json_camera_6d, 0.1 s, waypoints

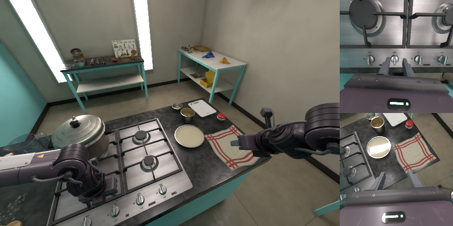R 284 119 499, -1 27 96, 100 0 1, 62. L -252 338 519, -2 69 72, 95 -21 23, 34. Base. Head 0 39. Camera 1571, 0 -78 -63
{"right": {"position": [0.284, 0.119, 0.499], "rotation": [-0.006, -0.963, 0.268, 1.000, -0.004, 0.007], "gripper": 0.062}, "left": {"position": [-0.252, 0.338, 0.519], "rotation": [-0.311, -0.693, 0.651, 0.950, -0.210, 0.230], "gripper": 0.034}, "base": [0.000, 0.000, 0.000], "head": [0.000, 0.680]}

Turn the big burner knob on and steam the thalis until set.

{"right": {"position": [0.285, 0.120, 0.499], "rotation": [-0.005, -0.963, 0.268, 1.000, -0.004, 0.007], "gripper": 0.062}, "left": {"position": [-0.241, 0.387, 0.524], "rotation": [-0.379, -0.596, 0.708, 0.925, -0.241, 0.292], "gripper": 0.034}, "base": [0.000, 0.000, 0.000], "head": [0.007, 0.680]}
